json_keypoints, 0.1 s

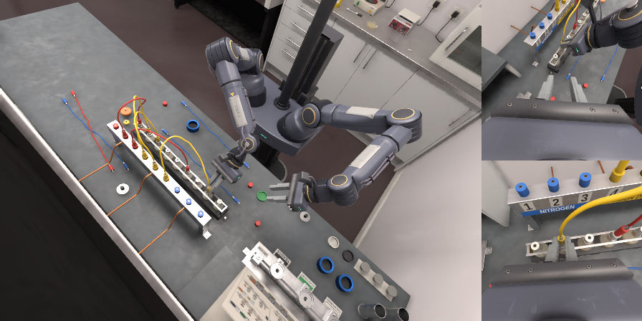R 581 106 114, 71 -5 -71, -7 -100 0, 11. L 497 295 243, 31 -64 -70, -90 -43 0, 32. Base. Camera 903 345 956, -49 -24 -84, -67 72 18
{"right": {"points": [495.9, 112.3, 198.5, 581.8, 121.4, 113.7, 579.5, 90.2, 113.7]}, "left": {"points": [459.3, 372.0, 326.8, 473.2, 283.7, 242.5, 520.3, 306.5, 242.6]}, "base": [0.0, 0.0, 0.000]}

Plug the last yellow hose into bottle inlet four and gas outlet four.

{"right": {"points": [496.5, 112.5, 199.7, 581.9, 115.9, 114.9, 580.4, 95.7, 115.0]}, "left": {"points": [460.1, 371.8, 327.1, 474.0, 283.6, 242.8, 521.1, 306.3, 243.0]}, "base": [0.0, 0.1, 0.000]}
